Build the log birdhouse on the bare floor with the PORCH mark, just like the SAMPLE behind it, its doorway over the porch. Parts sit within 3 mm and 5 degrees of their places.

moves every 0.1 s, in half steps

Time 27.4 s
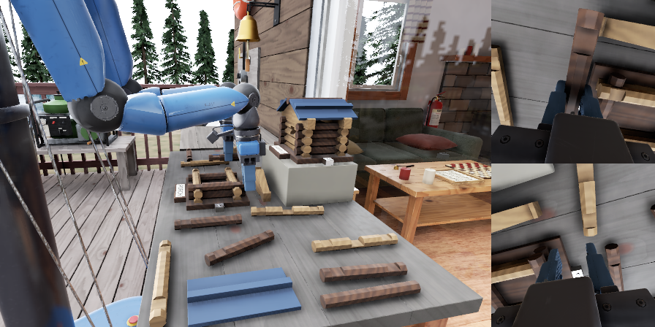C518 R508574421505600502512501401036e439514374 L485574486499600501521501402022e408517467

R572530472498506508500 L437492412
R562528478498506506500 L445504420498500499500
R550524485497504503500 L457514438
R532516490 L473514461
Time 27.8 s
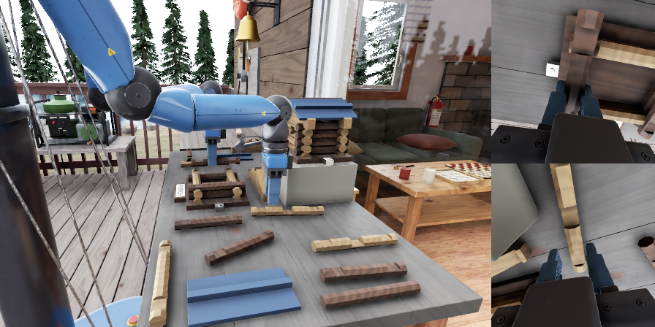C518 R522580416500600500508500400036e453509378 L474574469500600501521501402022e394518465

L488508484
R502500501
hold
hold
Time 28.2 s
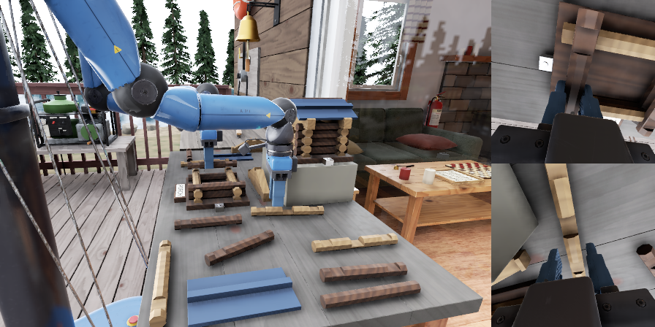C518 R524581415500600500508500400036e454508378 L472575467500600500521500402022e392518465

R500508500 L500504500
R499520502 L501512498
R499528502 L501516498498502499500
R499532502 L500516500
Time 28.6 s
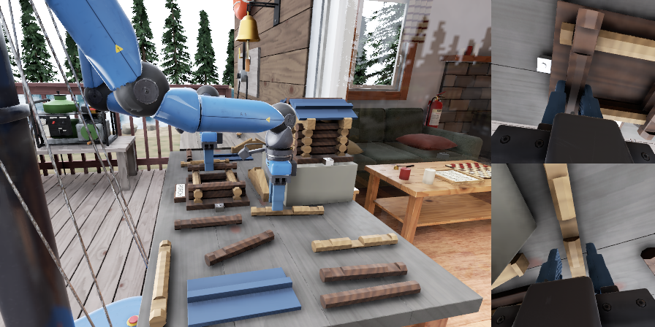C518 R524585416500600500508500400036e455508379 L472577467500600500520500402022e392518465

R500528500 L498514499
R498520499500500500464 L500512500500500500514
R498512499 L500508500
hold
